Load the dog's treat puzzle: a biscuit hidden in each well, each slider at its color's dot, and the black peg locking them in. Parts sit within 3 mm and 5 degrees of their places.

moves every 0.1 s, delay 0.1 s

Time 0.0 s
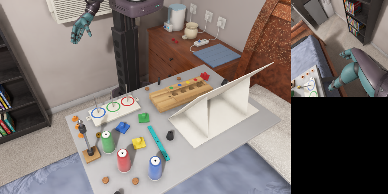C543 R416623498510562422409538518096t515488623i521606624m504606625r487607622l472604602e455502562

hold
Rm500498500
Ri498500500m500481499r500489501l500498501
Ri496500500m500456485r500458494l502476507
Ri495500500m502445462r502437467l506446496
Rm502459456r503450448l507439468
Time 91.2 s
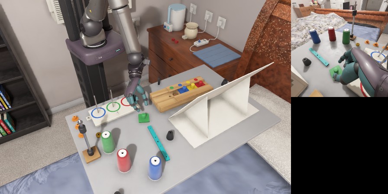C543 R495671415546578458432500427024t515520624i515574626m506543574r490540566l478539559e467548472

R498503498
R498501500500501500500
hold
hold
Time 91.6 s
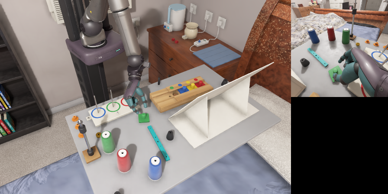C543 R494672415545578457431500427024t515520624i515574626m506543574r490540566l478539559e467549471

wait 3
R501505499t500502500i500498500
R503511497t501507499i501492499m500500499r500500499l501500499
R504516496t500502500i500498500m500501500r499500500l501500500
R504517496t500507499i500493499m500500498r500500498l500501499
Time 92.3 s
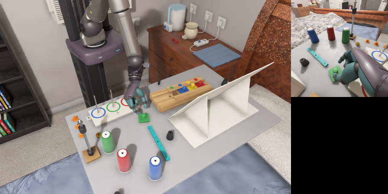C543 R495674414545578457431500428018t515524624i516569625m506543574r490540566l479539559e469552469

R503516496t499502501i499497500m500500501r500500501l500500501
R502514497i500496500
R502509498499500499500t500502501i500497501r500500501
Rt500505500i500496500
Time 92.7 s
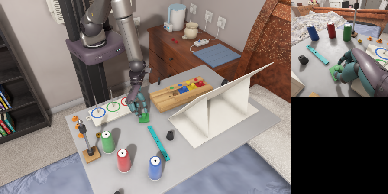C543 R496679413545578457431500428014t515526625i515566625m507543574r490540566l479539560e472556466

Rt500506500i500495500
Rt500505500i500494500
Rt500501500i500498500
Rt500507497i501493497m500500498r500500498l500500499
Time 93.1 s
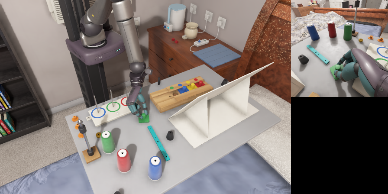C543 R497680413546577456431500428007t515530625i515562626m506543575r490540566l479539560e472556466

R499497500t501514495i502487495m500500497r500500497l501500497
R499492500t502518494i503484494m500500497r500500497
R502483503501499500500m500500497r500500497l501501497
R507474509501497500500m500500497r500500497l501500497
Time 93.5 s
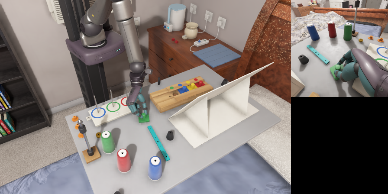C543 R497679413546578456431500428006t515532624i516561625m507544572r490540563l479539557e471555467

R517469518503493501500m500500497r500500497
R526469528504490501500m500500497r500500497l500500498
R534473535505487502500
R539478540505485502500t502516495m500500497r500501497l500501498
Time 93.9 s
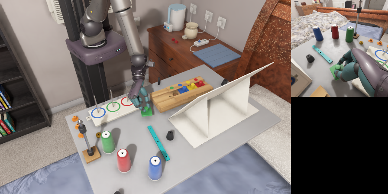C543 R504668420549580464438502421006t515532624i516561625m507544568r490540560l479539554e467546475

R542483542506484502500
R542487542506484501500m500500497l500501498
R539492539506485501500m500500497r499501498
R534499534505487501500
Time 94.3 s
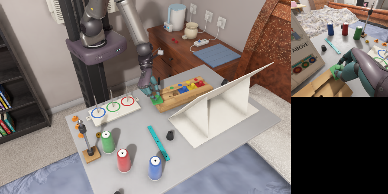C543 R518664434552582478453506412006t515532624i516561625m507544564r490541557l479540552e466542482

R525505525504490501500
R515511516m500501499r500502499l500501499
R506510508501497500500
R501507503
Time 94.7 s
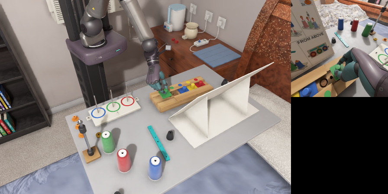C543 R525666441553584485460509409006t515532624i516561625m507544563r490542556l478541551e469543482

R499502501500499499500
hold
hold
hold
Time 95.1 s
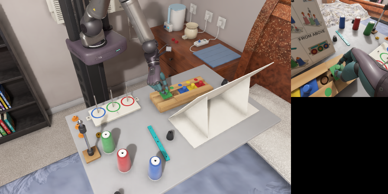C543 R525667441553583486461509408006t515532624i516561625m507545562r490543556l478542551e469544482

R500503499500501501500
R501506498
R502509498
R502510497
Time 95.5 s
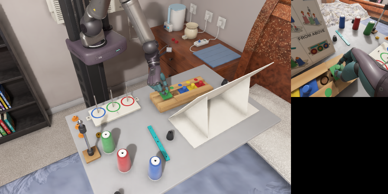C543 R526669441553584485460509409006t515532624i516561625m507545562r490543556l478542551e471545481

R501509500496501498500
R499507502493501496500
R498505504490500495500
R498504505490500495500
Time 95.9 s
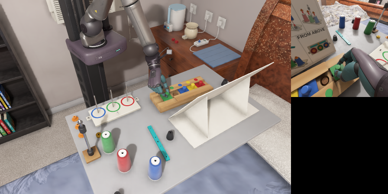C543 R526672441555581480460505409006t515532624i516561625m507545562r490543556l478542551e475548480

R501502505
R504501505
R506500505
R507500505t503516495
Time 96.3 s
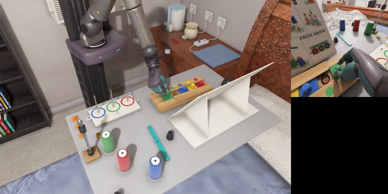C543 R527672442557579475460500408006t515532624i516561625m507545562r490543556l478542551e478551480

hold
R503499502
hold
hold
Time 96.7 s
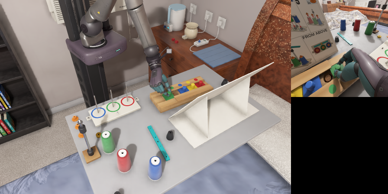C543 R529672443557579475460500408006t516532624i516561625m507545562r490543556l478542551e479551481

hold
R504499503
R510499505
R517500509
R520500510
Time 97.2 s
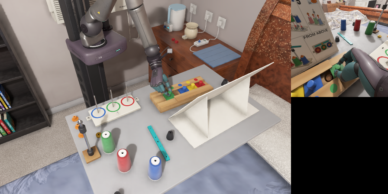C543 R531672444557579475460500408006t516532624i516561625m507545562r490543556l478542551e480552482

R518500510
R513500507
R510500506
R507499504t502512496i502488496
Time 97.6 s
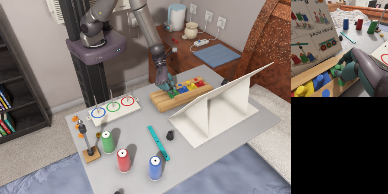C543 R536672447557579475460500408006t516532624i516561625m507545562r490543556l478542551e482553483

R505499503t500504499i500496499
Rt500499500i500501500
Rt500497500i500503500
Rt500496500i500504500
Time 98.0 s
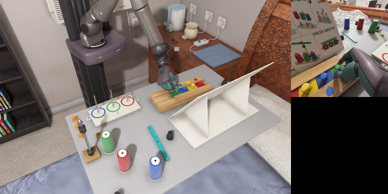C543 R538672448557579475460500408008t516530624i516562625m507545562r490543556l478542551e483553483

hold
Ri500503500m500499502r500499502l500499501
Ri500502500m500499506r500498504l500499503
Ri499502500m500500507r500497505l501498506
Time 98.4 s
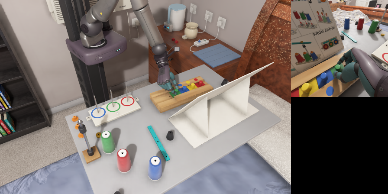C543 R538672448557579475460500408013t516527624i516566625m507544564r490542557l478541551e483553483

Rt500499500m500500506r500499506
Rm500500502
Rm499500502r500501503l500500502
Rm499500502r500500502l500500502
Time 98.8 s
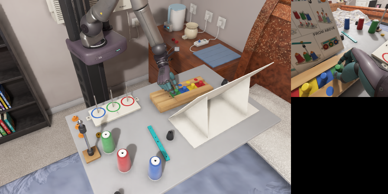C543 R538672448557579475460500408015t515526624i515568625m507544570r490541563l479539557e483553483

Rr500500502
Rm500500502l500500502
R498496501m500500502r500499501
R497491502m500500502
R491484510499500499500t500494500i500506500
R482480522499501498500m500500501
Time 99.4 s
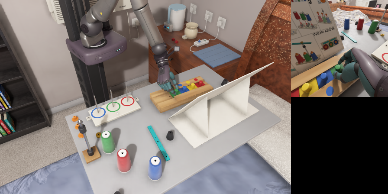C543 R538671448557579475460500408015t515526624i515568625m506543573r490540566l478539560e482552484

R471479535499502498500i500504500
R463482546499504498500
R458487551499504498500
R456491555499505497500
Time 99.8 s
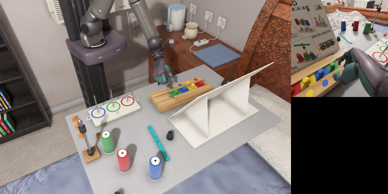C543 R530665459558577473458500409023t515520624i515574625m506543574r490540566l478539560e477545491

R458496552499504497500
R463502546498504497500
R473507534
R485512521499502499500
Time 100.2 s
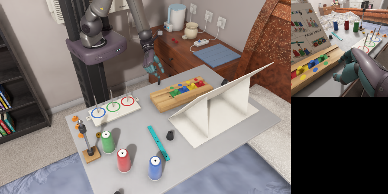C543 R517664475559575469454500411023t515520624i515574625m506543574r490540566l478539560e479545498

R494512509
hold
hold
hold
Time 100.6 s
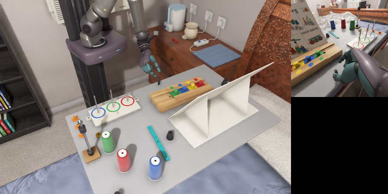C543 R515667479559574468452500412023t515520624i515574625m506543574r490540566l478539560e483548499

hold
R501505499t500504500i500495500
R503511499
R504516498t500504500i500495500
R504517497t500503500i500495500
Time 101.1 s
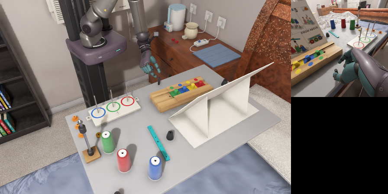C543 R516669479559574468452500412018t515524624i515570625m506543574r490540566l478539560e486550498

R504516497t500503500i500495500
R504514497t500503500i500495500
Rt500503500i500495500
Rt499503500i500494500
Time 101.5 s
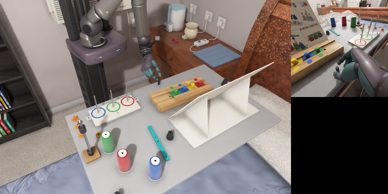C543 R518675478559574468452500412012t516527624i516564626m506543574r490540566l478539560e490555497

R499501500t499504500i500494500
Rt500498500i501494500
Ri501494500
Ri501494500
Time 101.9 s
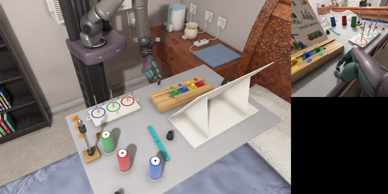C543 R518675478559574468452500412007t515529624i516557626m506543574r490540566l478539560e491555497

Rt500501500
Rt500507499i501494498m500500499l501500499
Rt500506500i500497499m500500501l501500500
R499495500t500503500i500495499m500501500
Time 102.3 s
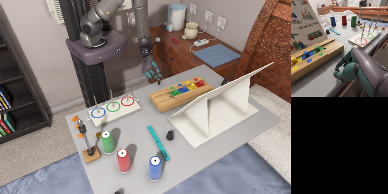C543 R518675478559574468452500412004t515529624i517553626m506543574r490540566l479539559e491555497

R499489499t501507498i502489496m500500498r500501498l500500499
R502478492t501512496i503483493m500500497r500500497l500500497
R506469482t501516495m500500497r500500497
R512465467t502518495i502491496m500500497r500500497l501500497
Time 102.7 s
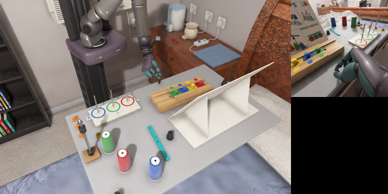C543 R518671476559574468452500412005t515526625i518547624m506544572r490540563l479539557e486550497

R516467454t502518496i501492497m500500497r500500497
R520473444m500500497r500500497l501501498
R523479439i501486494m500500497r500500497l500500498
R522487441
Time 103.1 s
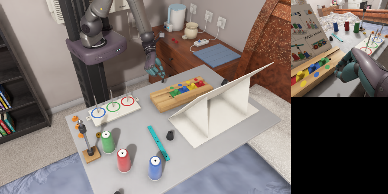C543 R524662462559574468452500412003t515529624i517551625m506544568r490540560l479540555e475543492

R519495447t502514496m500500497r500501497l500500498
R513503461
R508509476m500500497l500501498
R503510489
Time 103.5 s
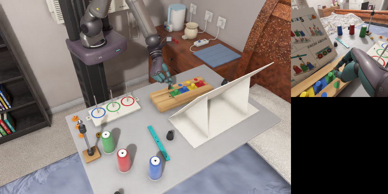C543 R530660446559574468452500412003t515529624i517551625m506544565r491541557l479540552e474545487

Rm500501498r499501499l500501499
hold
hold
R497502498503500497500r500502499l500501500
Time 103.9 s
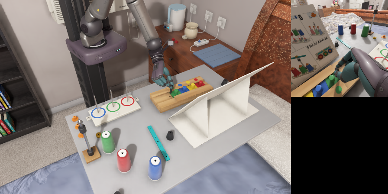C543 R531663444559574468452500412004t515529624i517551625m506545563r490542556l478541551e476546486

R496505497505500495500
R495509495507500494500
R495511495507500494500
R497511497
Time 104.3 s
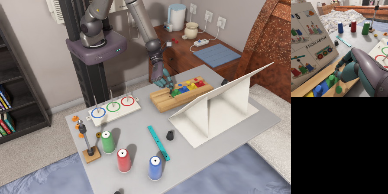C543 R530664443562573472453506412004t515529624i517551625m506545563r490543556l478542551e475547483

R498511499
R499509500501500499500
R499508500
hold
